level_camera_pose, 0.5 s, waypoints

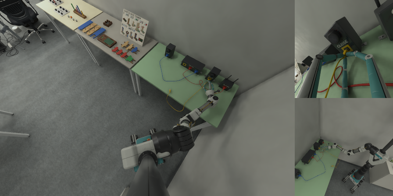R 680 1058 663, 15 14 98, 30 94 -18, 9, tips 0 -7 198, 14 8 200, -6 8 199. Base. Camera 1099, 0 92 40, 100 1 0
R670765416515514598530594482009t500500500i500500500m500500500 B500500500

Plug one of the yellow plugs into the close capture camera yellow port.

R671764417536514592525594476000t500506498i501500500m507492497
